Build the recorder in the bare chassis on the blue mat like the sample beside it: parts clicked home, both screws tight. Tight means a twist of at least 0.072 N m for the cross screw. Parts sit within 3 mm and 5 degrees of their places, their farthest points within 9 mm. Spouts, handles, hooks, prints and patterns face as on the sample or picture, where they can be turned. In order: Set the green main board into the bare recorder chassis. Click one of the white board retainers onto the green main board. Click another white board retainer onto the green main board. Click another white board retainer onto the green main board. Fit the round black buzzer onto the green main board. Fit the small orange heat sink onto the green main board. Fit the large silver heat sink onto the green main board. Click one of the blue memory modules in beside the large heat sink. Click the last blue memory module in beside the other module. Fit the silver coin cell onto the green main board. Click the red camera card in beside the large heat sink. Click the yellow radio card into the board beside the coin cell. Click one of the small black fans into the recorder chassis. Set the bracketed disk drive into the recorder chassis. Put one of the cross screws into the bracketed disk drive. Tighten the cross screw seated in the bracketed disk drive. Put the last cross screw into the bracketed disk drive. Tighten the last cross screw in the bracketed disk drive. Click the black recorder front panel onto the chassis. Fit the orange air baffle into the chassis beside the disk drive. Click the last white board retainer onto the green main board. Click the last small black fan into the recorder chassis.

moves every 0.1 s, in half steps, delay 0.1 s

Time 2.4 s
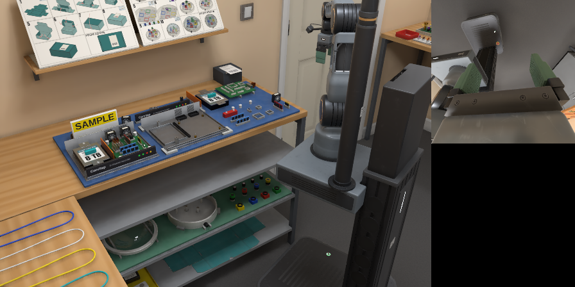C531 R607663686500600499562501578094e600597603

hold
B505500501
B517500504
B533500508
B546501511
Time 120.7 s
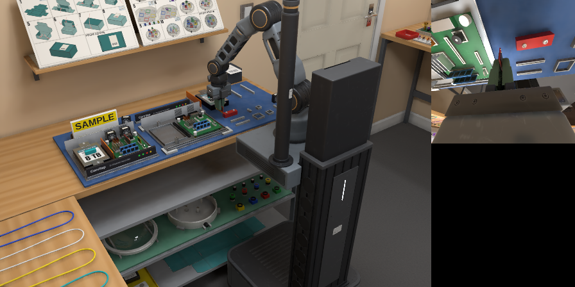C531 R489717682501600500583499556003e537606648

R405496467
R419510472
R441522480
R468528489
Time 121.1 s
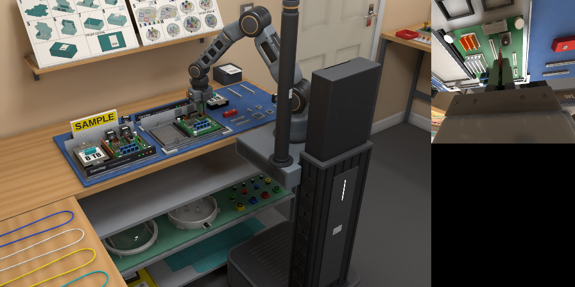C531 R472719676501600500583499556003e527611647

R488526496
R497516499
hold
hold
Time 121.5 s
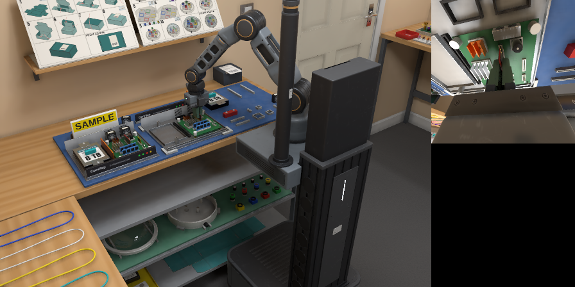C531 R471722675501600500583500556003e525613648

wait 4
R502504499
R502508499
R502508499
R502506499
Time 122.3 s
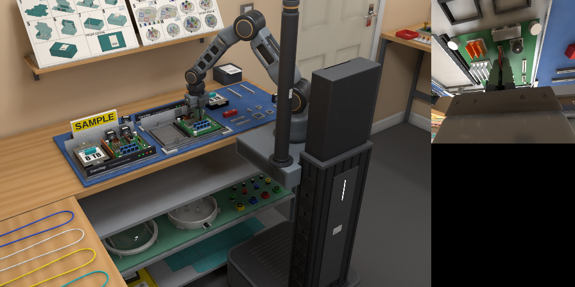C531 R471724675501600500583500556003e524613648

R500506500
R500506500
R500504500
hold
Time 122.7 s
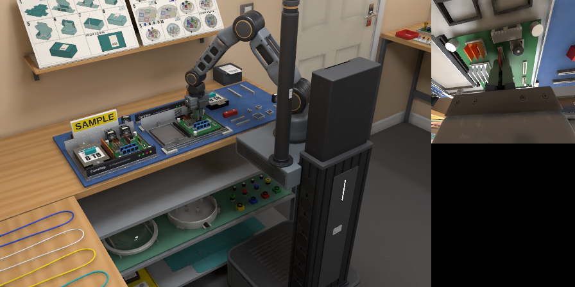C531 R471725675501600500583500556003e524614648

hold
R500506500
R500512500
R500516500
R500520500
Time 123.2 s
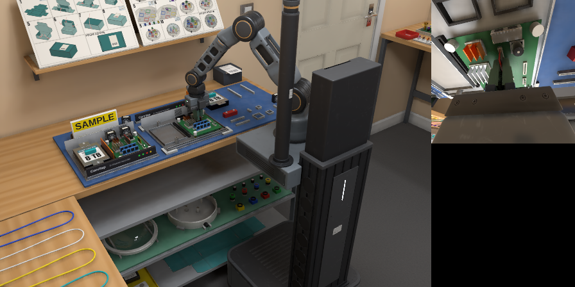C531 R471725675501600500583500556003e523614648

R500526500500500500500
R501530502
hold
hold
R500520500
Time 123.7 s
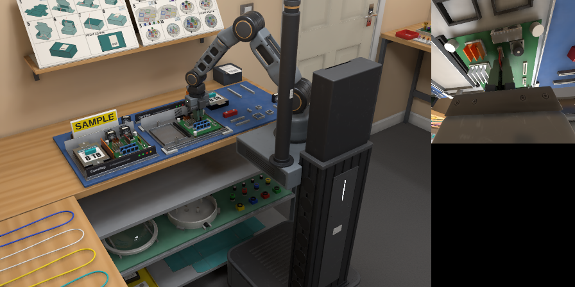C531 R471725675500600500583500556003e523614649

R500508500
R500502500
R500498500
hold
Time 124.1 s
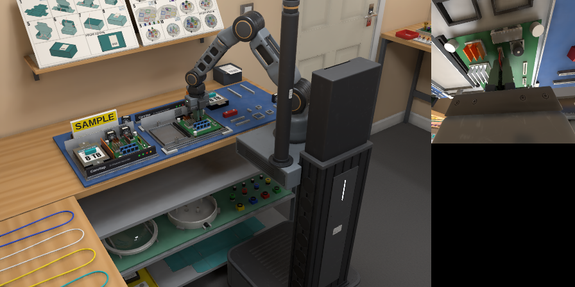C531 R471725675501600500583500556003e524614648

hold
R500498500500500500515
hold
hold
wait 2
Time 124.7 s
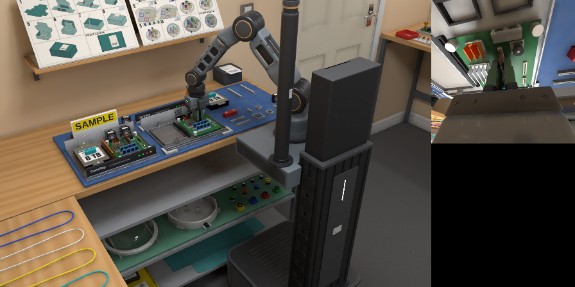C531 R471725675501600500583500556017e524614648

hold
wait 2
R503480501
R509460504500500500506
R539458514
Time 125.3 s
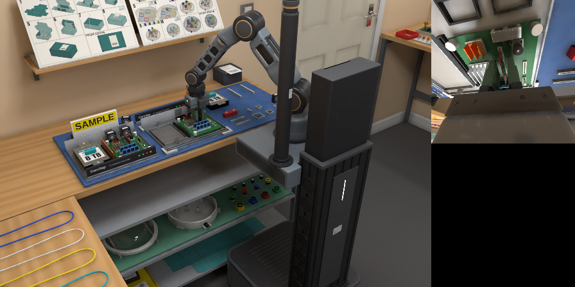C531 R471722675501600500583500556018e526612647

R572468526
R596484535
R605496537
R605504537
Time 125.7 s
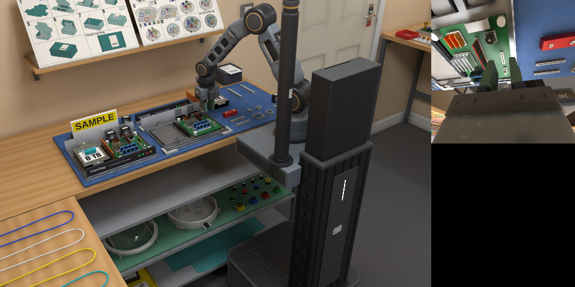C531 R488716681500600499583500556024e538605647

R607506537
R607506537
R607504537
R606504539
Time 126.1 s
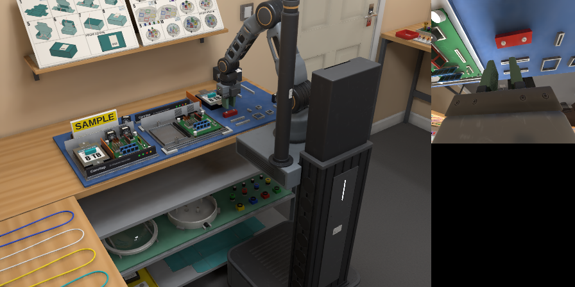C531 R511717689500600499583501556024e549602649

R606506539
R608506539
R608504539
R607504537
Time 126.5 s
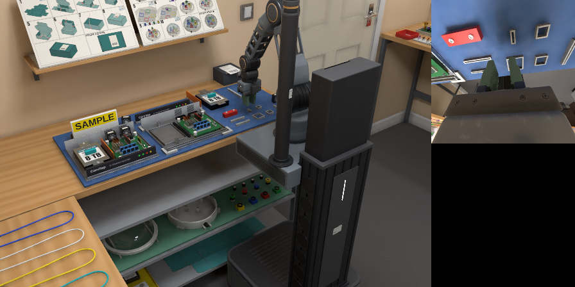C531 R534718697499600499583501556024e557601651

R607504537
R608506539
R607506537
R599504536501500497500
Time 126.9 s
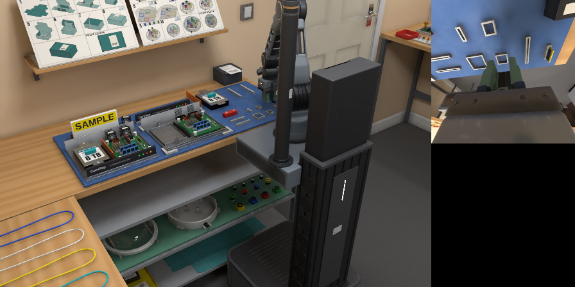C531 R557719705499600499583501556024e565602655

R588502533
R567502525
R543502516
R520502509
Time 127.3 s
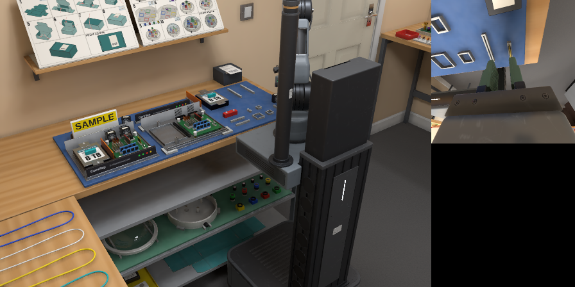C531 R573720711500600499583501556024e570603659

hold
hold
hold
hold
hold
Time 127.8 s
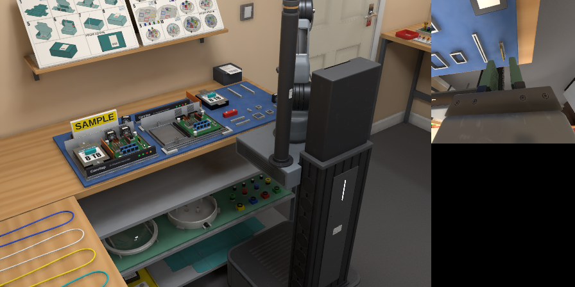C531 R574720712500600499583500556024e570604659

hold
R498512504500500500494
R495526508
R495532508
R496532505
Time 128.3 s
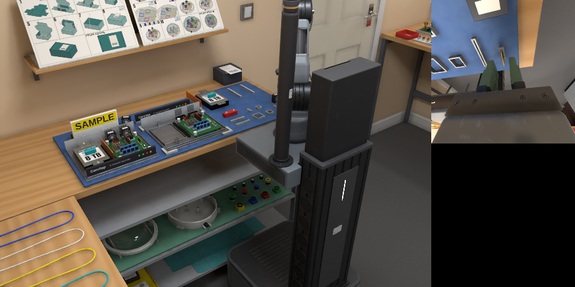C531 R574724713500600499583500556024e570606663

R498528501
R500522500
R500512500
hold
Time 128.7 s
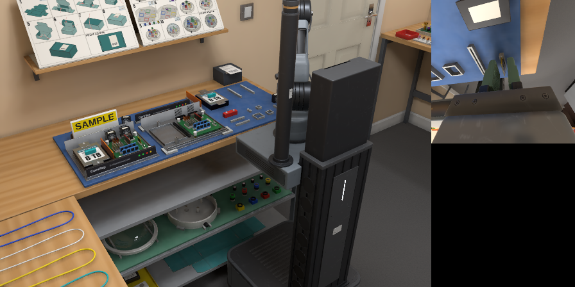C531 R574729713500600499583500556018e571608667

hold
R500500500500500500482
hold
hold
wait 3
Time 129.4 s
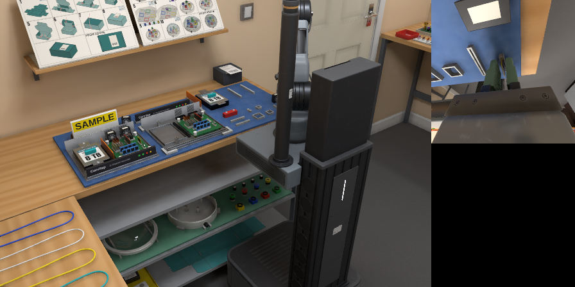C531 R573729713500600499583500556005e571608667

hold
hold
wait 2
R497482499
R488464496
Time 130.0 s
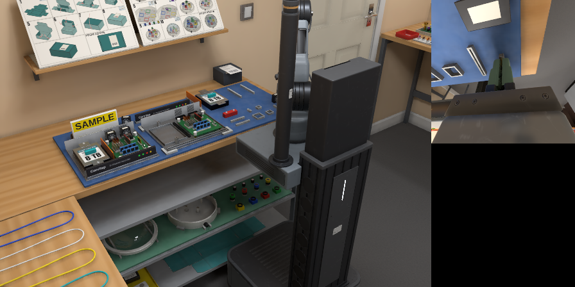C531 R573729713500600499583500556003e570607666

R457462484
R426470470
R409482462
R403490461
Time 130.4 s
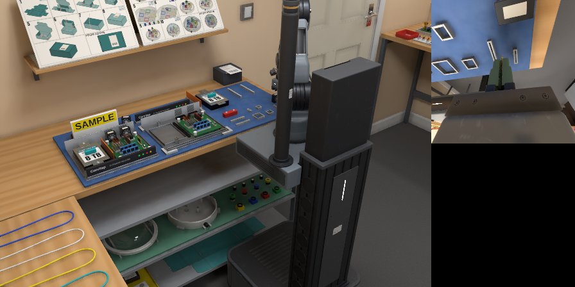C531 R562721709501600500583500556003e565603657

R401494460
R401494460
R401494460
R401496460
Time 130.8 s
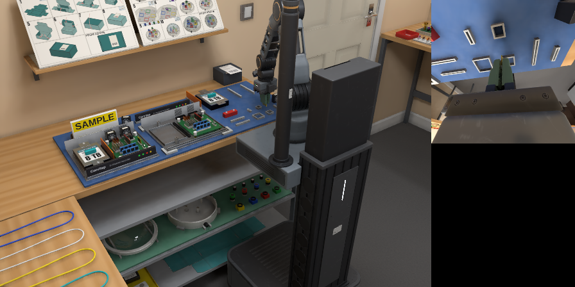C531 R541720700501600500583499556003e557602652

R399496458
R401494457
R402494459
R401494460
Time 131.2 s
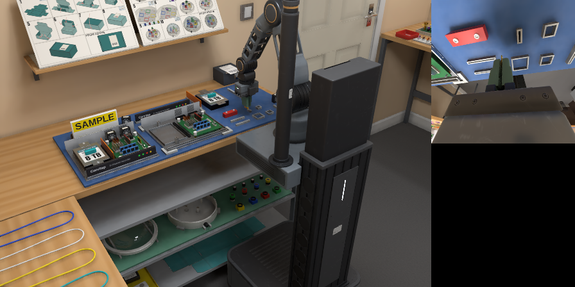C531 R520719691501600500583499556003e550602649

R399494461
R401494460
R403494461
R407498463
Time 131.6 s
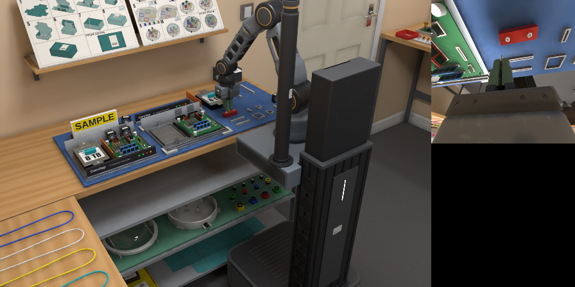C531 R499717682501600500583499556003e541604646

R422510468
R441522477
R467528488
R488526496
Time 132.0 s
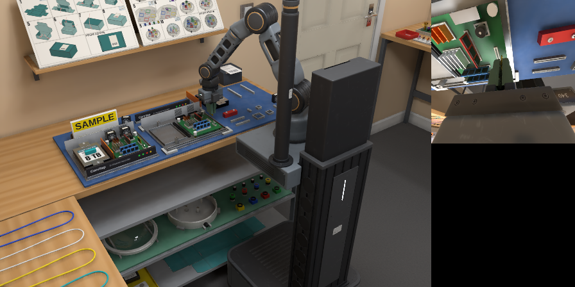C531 R484720676501600500583499556003e532608647

R497516499
hold
hold
hold
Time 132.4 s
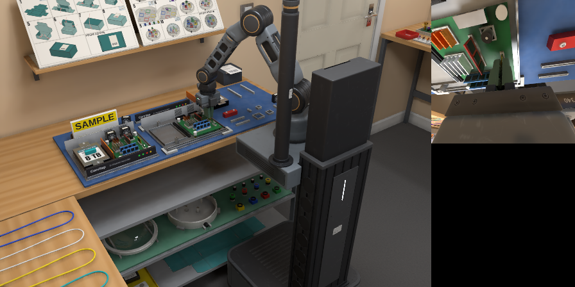C531 R483723676501600500583499556003e531609647

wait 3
R502504499
R502506499
R502506499
R500506500
R500508500
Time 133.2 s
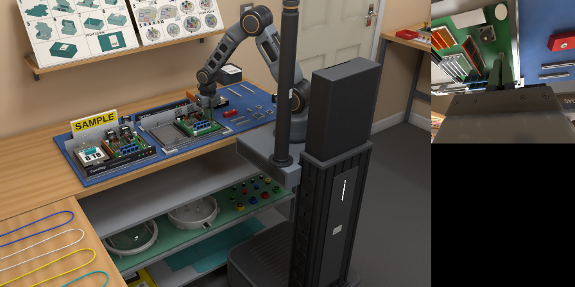C531 R483724675501600500583499556003e530609648

R498508501
hold
hold
hold
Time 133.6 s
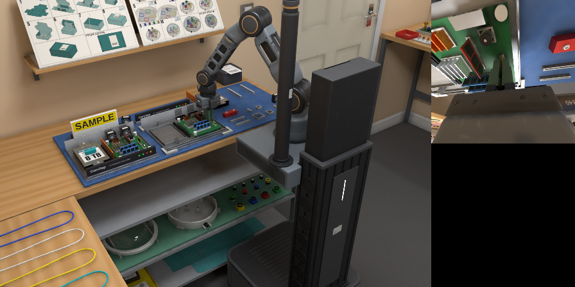C531 R483725675501600500583499556003e530610648

R501506502
R501512502
R500516500
R500520500500500500500
R500524500
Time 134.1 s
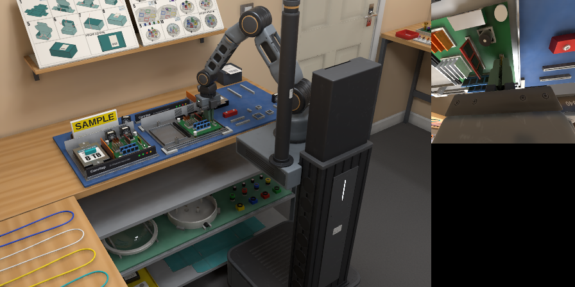C531 R483725675500600500583500556003e529610648

R500530500
hold
hold
R500518500
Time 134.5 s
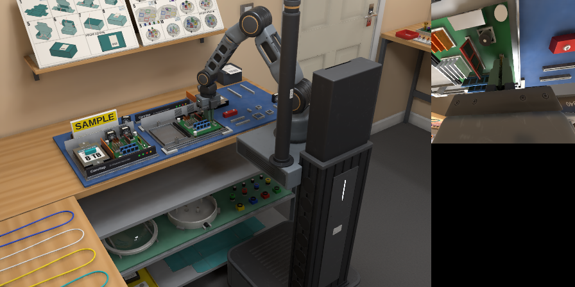C531 R483725675500600500583500556003e529610648

R500508500
R500502500
R500498500
hold
hold
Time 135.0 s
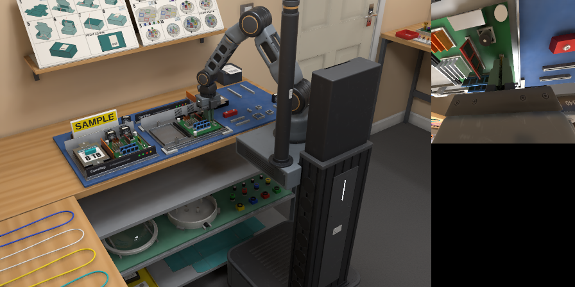C531 R483725675501600500583500556003e530610648

R500498500
hold
R500498500500500500515
hold
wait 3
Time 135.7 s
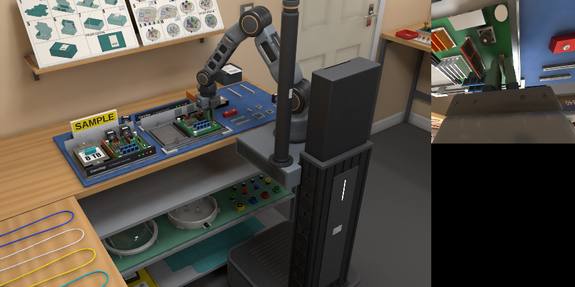C531 R483725675501600500583500556018e530610648

hold
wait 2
R504482502
R509466506500502500516
R524464516500512500500
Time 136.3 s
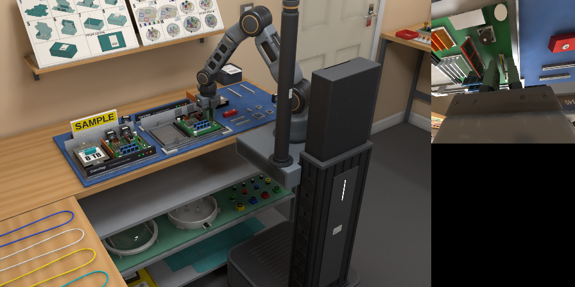C531 R484722676501600500583500556018e532608647

R541474529500526500500
R561486542500538500500
R575494550500544500500
R582498553500546500500
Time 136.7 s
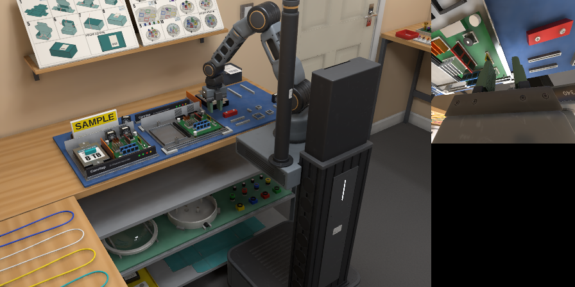C531 R494718683500600499593500537034e540605648

R581500556500548500500
R581500556500548500500
R583500555501546497500
R583500555501546497500
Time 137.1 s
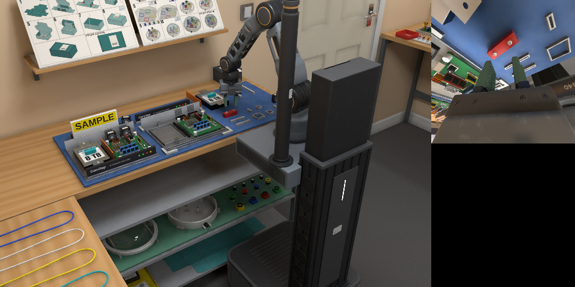C531 R511717695500600499600500501034e548604652

R581500556502548499500
R581500556500548500500
R582498558500548500500
R582498558501548497500
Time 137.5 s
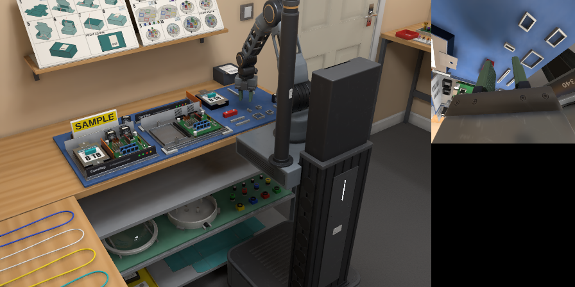C531 R529717707500600499594500466034e554604657

R584500557501546497500
R584500557502546499500
R581500556500548500500
R573500551500544500500
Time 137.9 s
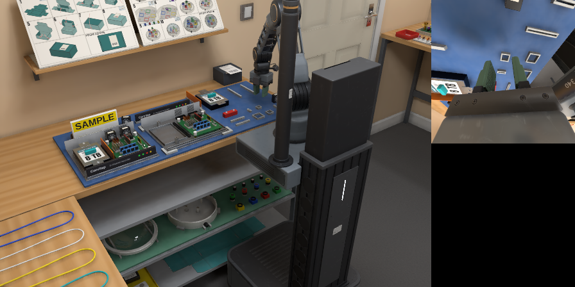C531 R547717719500600499576500435034e561606663

R565500545501538497500
R547500530501526497500
R529500520502516499500
R513498511500508500500
